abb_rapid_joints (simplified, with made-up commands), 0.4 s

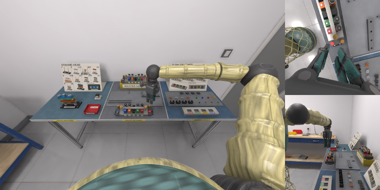R joints 104 50 78 122 -84 -84 22, 622 -162 180, 2 0 -100, 74 -67 1, 26. Torso joints 686. Head -10 42. Camera 132 -15 684, 73 -12 -67, -17 -99 0
MoveAbsJ [104.0,50.3,77.8,121.7,-84.1,-83.7,22.2], v10, fine, tool0;
g_MoveTo 26.2;
Set_torso [686.2];
Set_head [-9.7,42.0];

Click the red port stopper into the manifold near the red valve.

MoveAbsJ [104.9,50.3,78.5,121.4,-82.4,-84.8,21.8], v40, fine, tool0;
